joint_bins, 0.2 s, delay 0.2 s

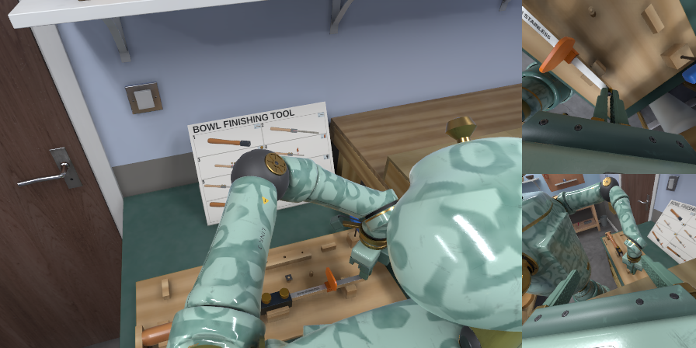R joints 20 68 22 121 -72 105 -76, 310 -270 1268, 1 91 -40, 100 1 4, 110. L joints 105 -8 -125 83 -91 66 111, 416 -67 933, 0 0 -100, 72 -69 0, 6. Torso joints 377. Base. Camera -77 180 1664, 77 -2 -64, -5 -100 -3

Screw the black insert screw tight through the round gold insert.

128 128 128 128 128 128 128 255 128 128 128 127 128 129 42 10 128 128 128 128
